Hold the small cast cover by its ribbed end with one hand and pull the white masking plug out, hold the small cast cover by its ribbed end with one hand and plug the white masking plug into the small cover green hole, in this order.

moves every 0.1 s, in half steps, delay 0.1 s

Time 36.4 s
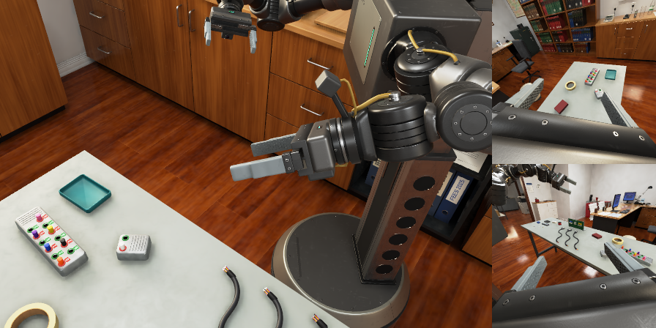C543 R496632504505518402403479491110e530654608 L503604364408538509526542587110e629583344

hold
L493512506501498498500
L480532515504496495500
L462560527506494492500
L449580539507492488500
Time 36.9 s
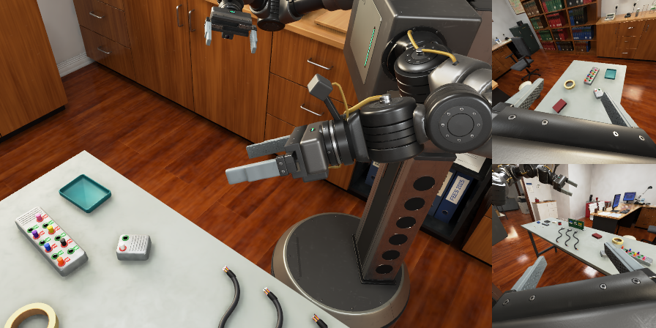C543 R497632504505518402403479491110e530654608 L500610367409540508525539589110e622583341

L442592545511490485500
L442594545511488485476
L442594543511488485500
L444594545510490487500
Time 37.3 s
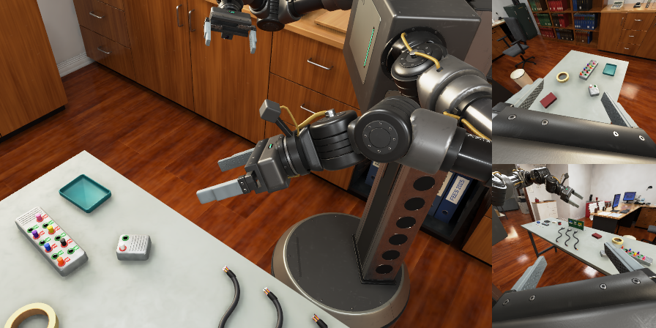C543 R496632504505518402403479491110e530654608 L486632377414550504521528594098e598592335

L444594545510490487500
L444596545509488484500
L443594541509488484500
L442594543511488485500
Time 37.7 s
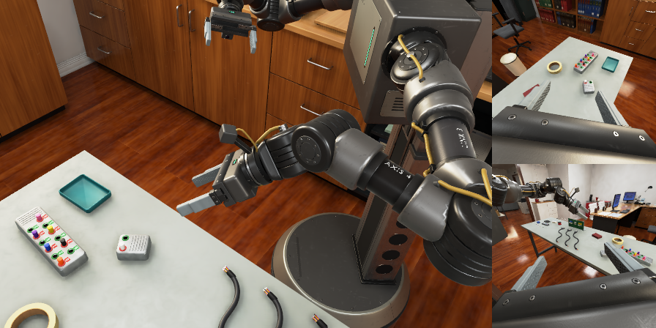C543 R496632503505519402403479491110e530654608 L476649385418557502517521596086e573613336

L445596542511488485500
L445596542508490486500e417572541
L446598540508490486500
L445594537510488487500
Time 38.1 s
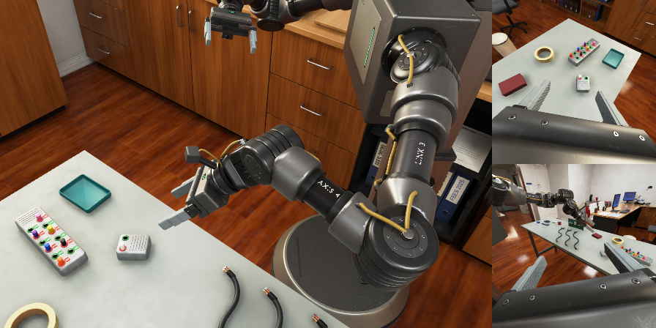C543 R496632504505519402403479491110e530654608 L464669394424565500511512599086e555629344

L445598537511488485500
L446598535511490485500
L450594531510490487500
L457584523507490488500
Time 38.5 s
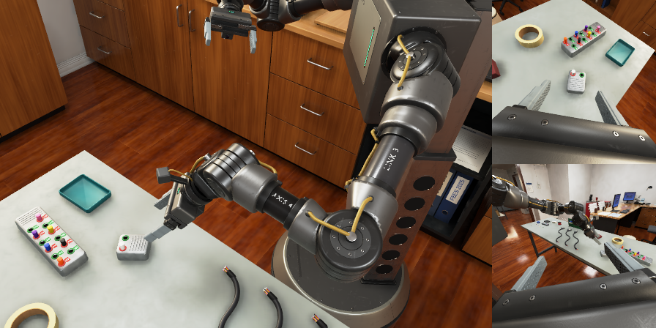C543 R496632504505518402403479491110e530654608 L453689401432573500504504600086e544642355

L466570514506492492500
L475554509505494493500
L484534502
hold
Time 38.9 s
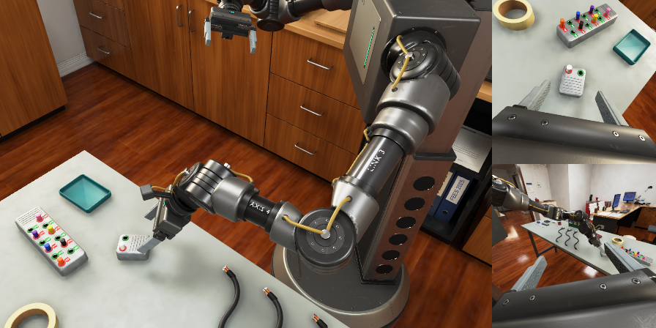C543 R496632504505518402403479491110e530654608 L447702403436577500500500600086e540648361

hold
L501498498
hold
hold
hold
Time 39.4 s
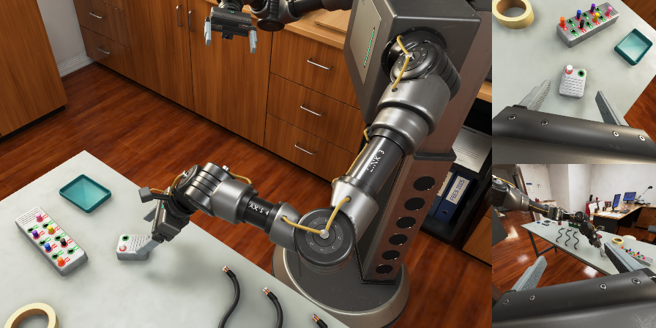C543 R496632504505518402403479491110e530654608 L447702403436577500500500600086e540648361

L494516499
L487532501
L483548499
L481548498
